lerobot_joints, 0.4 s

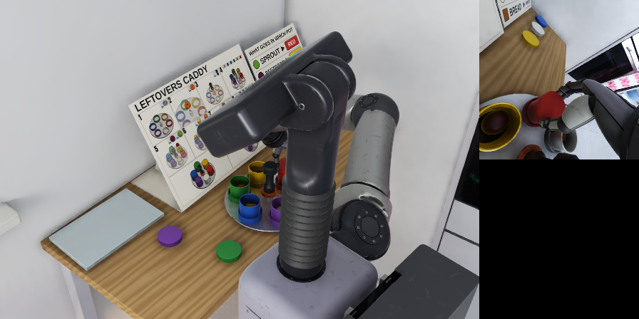R joints 127 62 32 91 -103 -89 130, 452 -444 76, 0 0 -100, -29 -96 0, 51, tips 14 8 105, 19 72 105, 4 71 105, -8 36 47. Torso joints 745. Base. Camera -259 413 950, 57 -55 -61, -69 -72 0
{"j1.pos": 126.5, "j2.pos": 61.9, "j3.pos": 32.1, "j4.pos": 91.1, "j5.pos": -102.7, "j6.pos": -88.9, "j7.pos": 130.3, "grip.pos": 64, "thumb_x.pos": 14.4, "thumb_y.pos": 7.6, "thumb_z.pos": 104.6, "index_x.pos": 19.3, "index_y.pos": 71.7, "index_z.pos": 105.3, "middle_x.pos": 4.5, "middle_y.pos": 71.5, "middle_z.pos": 105.3, "ring_x.pos": -8.2, "ring_y.pos": 35.7, "ring_z.pos": 47.0, "t1.pos": 745.1, "forward.pos": 0.0, "left.pos": 0.0, "turn_left.pos": 0.0}

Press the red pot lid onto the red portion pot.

{"j1.pos": 125.0, "j2.pos": 61.5, "j3.pos": 31.9, "j4.pos": 90.7, "j5.pos": -102.7, "j6.pos": -87.5, "j7.pos": 131.1, "grip.pos": 46, "thumb_x.pos": 16.2, "thumb_y.pos": 42.5, "thumb_z.pos": 95.7, "index_x.pos": 18.4, "index_y.pos": 52.2, "index_z.pos": 102.9, "middle_x.pos": 4.9, "middle_y.pos": 54.0, "middle_z.pos": 101.3, "ring_x.pos": -8.2, "ring_y.pos": 35.8, "ring_z.pos": 46.9, "t1.pos": 745.1, "forward.pos": 0.0, "left.pos": 0.1, "turn_left.pos": 0.0}
